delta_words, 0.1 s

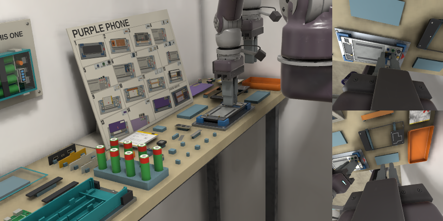R 246 268 1290, 0 100 -1, 56 0 83, 12. L 160 355 1151, 0 100 0, 55 0 84, 17. Base. Camera 394, -2 31 95, 100 7 0

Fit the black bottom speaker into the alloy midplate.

R right 1 up 1 near 1 tipaway 0 L right 1 up 10 near 2 tipaway 0 B500500500
